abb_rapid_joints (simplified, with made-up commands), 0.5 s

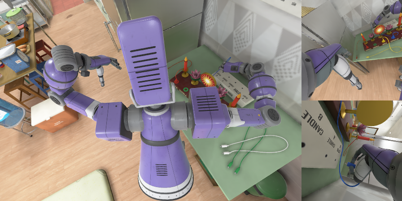R joints 27 65 7 84 126 -55 -141, 538 -434 118, 87 3 -49, -3 100 2, 2, tips 18 34 107, 20 57 108, 7 45 62, -10 43 56. L joints 127 67 -22 130 124 -111 42, 267 217 429, 0 0 -100, -82 57 0, 96, tips 15 12 123, 21 -106 124, 4 -106 125, -13 -107 122. Torso joints 394. Base. Camera -176 -69 924, 50 15 -85, 2 -99 -17
T_ROB_R: MoveAbsJ [27.2,65.3,6.8,84.2,125.8,-55.2,-141.2], v10, fine, tool0;
T_ROB_R: g_MoveTo 2.0;
T_ROB_R: Set_thumb [18.3,33.7,106.6];
T_ROB_R: Set_index [20.0,56.6,108.1];
T_ROB_R: Set_middle [6.6,44.8,62.0];
T_ROB_R: Set_ring [-10.0,43.0,55.6];
T_ROB_L: MoveAbsJ [126.9,66.7,-22.1,129.9,123.7,-111.1,42.3], v10, fine, tool0;
T_ROB_L: g_MoveTo 96.0;
T_ROB_L: Set_thumb [15.1,12.1,123.1];
T_ROB_L: Set_index [21.1,-105.7,124.2];
T_ROB_L: Set_middle [4.0,-106.2,125.3];
T_ROB_L: Set_ring [-12.5,-106.9,121.5];
Set_torso [394.4];
Set_base [0.0,0.0,0.0];

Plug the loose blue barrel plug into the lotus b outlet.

T_ROB_R: MoveAbsJ [28.2,62.2,5.5,81.8,125.0,-55.9,-144.0], v50, fine, tool0;
T_ROB_R: g_MoveTo 0.0;
T_ROB_R: Set_thumb [19.7,41.2,103.2];
T_ROB_R: Set_index [20.5,49.4,104.0];
T_ROB_R: Set_middle [6.6,44.8,61.9];
T_ROB_R: Set_ring [-10.0,42.1,56.2];
